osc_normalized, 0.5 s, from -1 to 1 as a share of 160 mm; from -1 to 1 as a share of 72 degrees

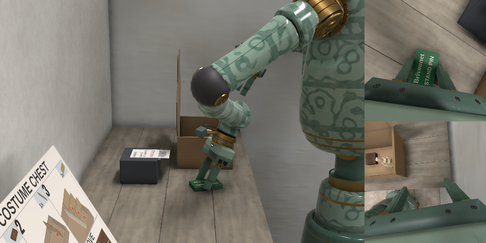R 511 -219 961, 35 33 -88, 69 -72 0, 85. L 323 296 798, 25 35 -90, 81 -59 0, 53. Base. Camera -455 1445 1345, 58 -77 -26, -80 -60 0

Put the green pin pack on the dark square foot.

[0.000, 0.000, 0.000, 0.000, 0.000, 0.000, -0.55, 0.002, -0.002, 0.132, 0.001, 0.001, 0.000, 0.21, 0.000, 0.000, 0.000]
